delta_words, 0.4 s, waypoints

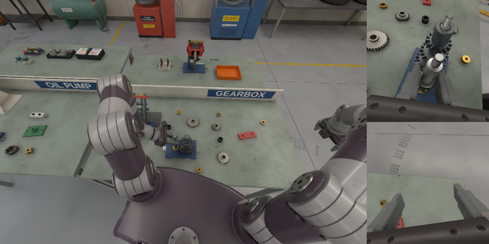R 632 568 289, 44 89 9, 20 1 -98, 94. L -46 734 359, 75 66 7, 11 -1 -99, 31. Base. Camera 1679, 0 84 55, 100 0 0

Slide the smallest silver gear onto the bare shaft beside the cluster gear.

R right 0 tipaway 0 L down 55 near 1 tipaway 0 close 31
